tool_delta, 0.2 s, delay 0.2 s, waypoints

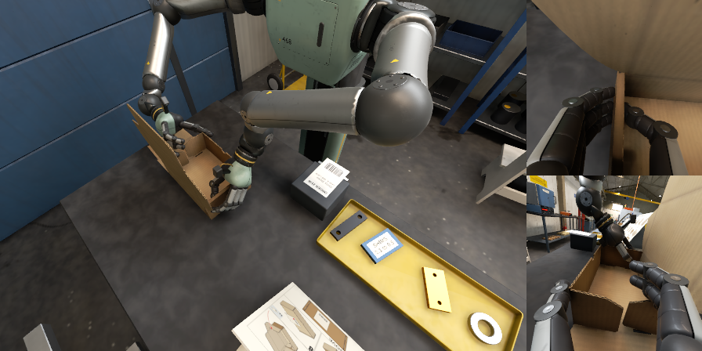R -260 546 517, 71 8 -70, -67 -25 -70, 89, tips 0 -76 144, 23 30 147, 0 31 147, -23 51 146. L -154 590 312, -52 68 -51, -70 0 71, 4, tips 0 15 142, 23 -6 146, 0 -7 146, -23 -7 146. Base. Camera 632, -4 82 57, 100 5 0

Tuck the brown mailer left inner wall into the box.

R490498500500500505497t500502501i500500500m500500500r500489500 L496502505500503501502t500501500i500499500m500499500r500499500 B500500500
